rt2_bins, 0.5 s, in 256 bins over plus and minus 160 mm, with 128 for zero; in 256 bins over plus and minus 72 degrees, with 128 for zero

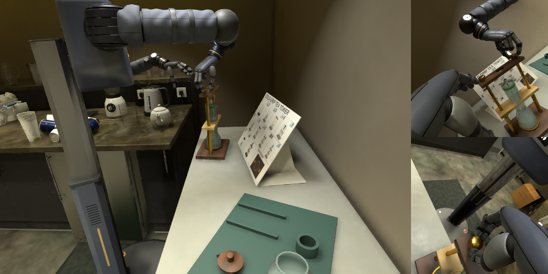R 431 -15 1182, 0 0 -100, -100 -7 0, 18, tips 15 30 124, 24 64 125, 6 62 124, -10 40 60, -21 40 54. L 405 257 1191, 20 -52 -83, -53 65 -54, 96, tips 15 12 123, 21 -106 124, 4 -106 125, -13 -107 122, -28 -104 102. Camera 27 -992 1383, 34 86 -37, 92 -39 -7

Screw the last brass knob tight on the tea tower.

0 128 128 126 128 128 69 246 128 129 128 128 128 128 128 128 128 127 129 126 128 129 127 128 128 128 128 128 128 0 128 128 128 128 128 128 128 128 128 128 128 128 128 128 128
